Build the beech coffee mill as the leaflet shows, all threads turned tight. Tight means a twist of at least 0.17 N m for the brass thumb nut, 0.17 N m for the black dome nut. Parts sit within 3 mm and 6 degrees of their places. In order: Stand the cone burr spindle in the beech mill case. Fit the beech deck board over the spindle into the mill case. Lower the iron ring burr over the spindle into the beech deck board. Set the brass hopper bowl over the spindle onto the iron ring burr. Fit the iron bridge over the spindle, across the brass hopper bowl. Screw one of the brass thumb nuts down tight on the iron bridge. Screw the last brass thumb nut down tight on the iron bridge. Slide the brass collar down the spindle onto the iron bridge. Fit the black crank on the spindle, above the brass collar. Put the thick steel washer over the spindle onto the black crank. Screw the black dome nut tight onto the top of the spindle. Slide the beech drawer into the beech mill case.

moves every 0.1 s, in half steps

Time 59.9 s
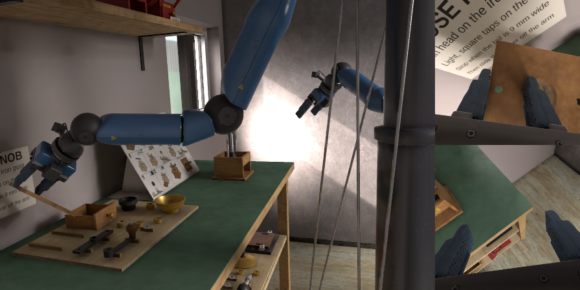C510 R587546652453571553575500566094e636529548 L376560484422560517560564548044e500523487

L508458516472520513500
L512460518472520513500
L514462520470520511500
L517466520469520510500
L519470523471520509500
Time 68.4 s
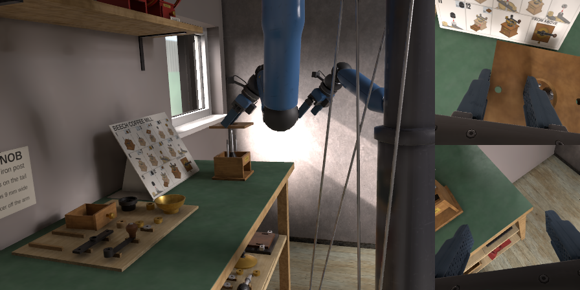C510 R587546652453571553575500566094e636529548 L503546609437574523534500594044e540529520

L501498504
L500498526
L499500550502500499500
L499500565504500499500
L500500570504500499500
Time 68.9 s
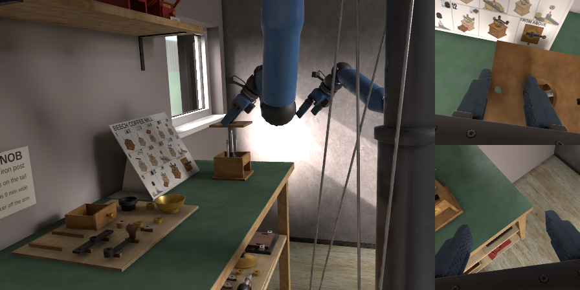C510 R587546652453571553575500566094e636529548 L503546620437574524533498594044e540526528

L500500562
L498504551504500499500
L500524528
L501544507
L502554499
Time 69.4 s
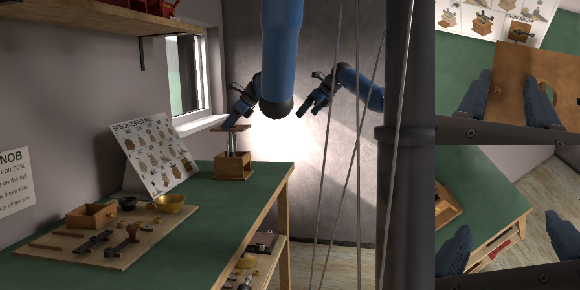C510 R587546652453571553575500566094e636529548 L503553629438574525533497594044e540522536

L500552497
L500540497
L500526500
hold
hold
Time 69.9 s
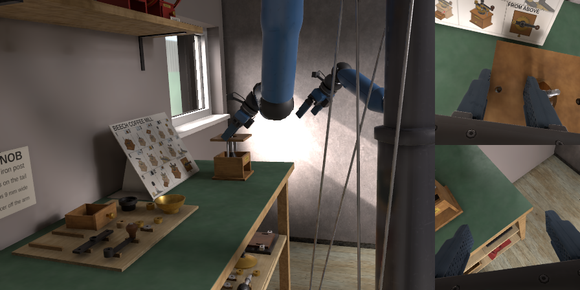C510 R587546652453571553575500566094e636529548 L503561629438574525533496594044e540523535

L502498499
hold
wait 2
L502516499
L502536499
L500548497
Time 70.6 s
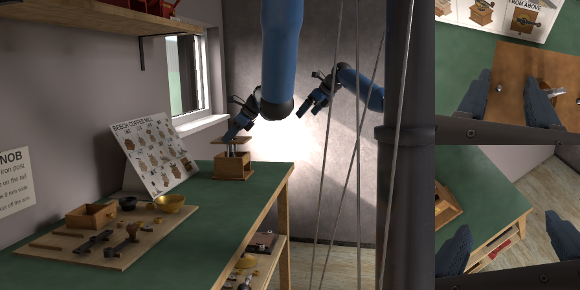C510 R587546652453571553575500566094e636529548 L503565630437574525533496594044e540523535

L500552497499500498500
L500548497
L502540499
L502528499
L502518499
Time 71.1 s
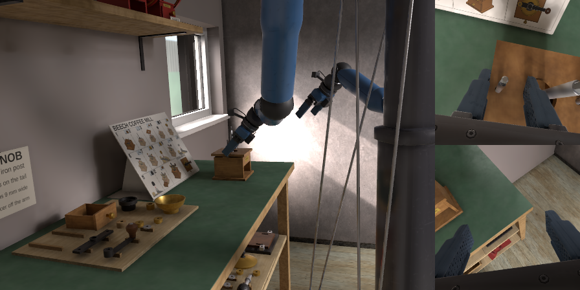C510 R587546652453571553575500566094e636529548 L503577629437574525533497594044e540523535

hold
hold
L499502498
hold
L499502498497500500510
L499502498497500500506
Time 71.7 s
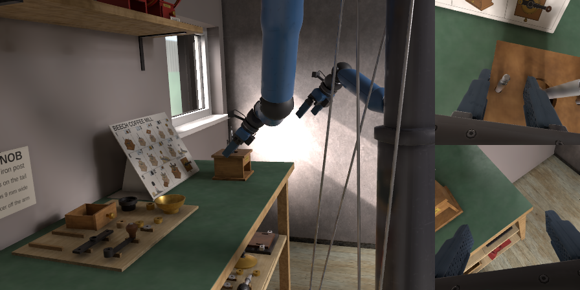C510 R587546652453571553575500566094e636529548 L503578629438574525533496594044e540523535

hold
hold
hold
hold
hold
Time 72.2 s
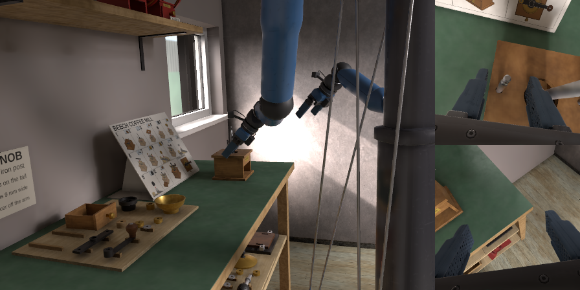C510 R587546652453571553575500566094e636529548 L503578629438574525533496594050e540523536

hold
L516472494
L531448487
L539438475
L539438463498496501500
